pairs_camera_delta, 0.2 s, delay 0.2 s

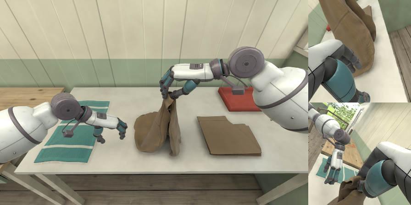R 55 -25 524, -42 60 69, -87 -48 -11, 0, tips 17 53 151, 26 69 154, 6 71 156. L -196 164 662, -1 74 67, -94 23 -26, 65, tips 21 -16 153, 30 -101 155, 6 -101 155. Base. Head 0 42. Camera 729, 0 -74 -67

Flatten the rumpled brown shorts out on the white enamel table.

R: position x=-5 y=-26 z=-14 rotation rx=+0.7 ry=-1.3 rz=+2.1 thumb thumb_x=+9 thumb_y=+30 thumb_z=-14 index index_x=+3 index_y=-24 index_z=-10 middle middle_x=+1 middle_y=-12 middle_z=-6 | L: position x=+0 y=+0 z=+0 grip=+1 thumb thumb_x=+0 thumb_y=+0 thumb_z=+0 index index_x=+0 index_y=+0 index_z=+0 middle middle_x=+0 middle_y=+0 middle_z=+0 | base forward=+0 left=+0 turn_left=+0.0
